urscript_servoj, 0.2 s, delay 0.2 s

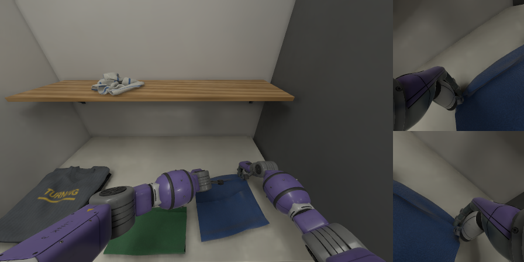R joints 38 23 -22 58 35 -43 -7, 563 -259 817, 3 1 -100, 98 18 3, 0, tips 16 43 122, 24 58 126, 4 56 124, -12 51 122. L joints 58 7 -86 63 13 -64 87, 513 -16 818, 3 0 -100, -98 -18 -3, 0, tips 17 -43 122, 19 -59 126, 4 -57 124, -13 -52 122. Torso joints 539. Base. Head 0 34. Camera 92 0 1452, 83 0 -56, 0 -100 0
servoj([0.6584, 0.4008, -0.3921, 1.0081, 0.6164, -0.7585, -0.1257]) # right
rq_move(255) # right
set_thumb([0.016, 0.043, 0.122]) # right
set_index([0.024, 0.058, 0.126]) # right
set_middle([0.004, 0.056, 0.124]) # right
set_ring([-0.012, 0.051, 0.122]) # right
servoj([1.0106, 0.1192, -1.4997, 1.0956, 0.2339, -1.1163, 1.5118]) # left
rq_move(255) # left
set_thumb([0.017, -0.043, 0.122]) # left
set_index([0.019, -0.059, 0.126]) # left
set_middle([0.004, -0.057, 0.124]) # left
set_ring([-0.013, -0.052, 0.122]) # left
set_torso([0.539])
set_base([0.000, 0.000, 0.0000])
set_head([-0.0015, 0.5987])

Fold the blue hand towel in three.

servoj([0.6279, 0.4274, -0.3825, 1.0994, 0.6086, -0.7964, -0.0990]) # right
set_thumb([0.018, 0.067, 0.110]) # right
set_index([0.020, 0.039, 0.118]) # right
set_middle([0.004, 0.048, 0.121]) # right
set_ring([-0.012, 0.050, 0.122]) # right
servoj([1.0178, 0.1488, -1.5004, 1.1757, 0.2271, -1.1642, 1.5262]) # left
set_thumb([0.019, -0.067, 0.110]) # left
set_index([0.020, -0.039, 0.118]) # left
set_middle([0.005, -0.049, 0.121]) # left
set_head([-0.0031, 0.5983])
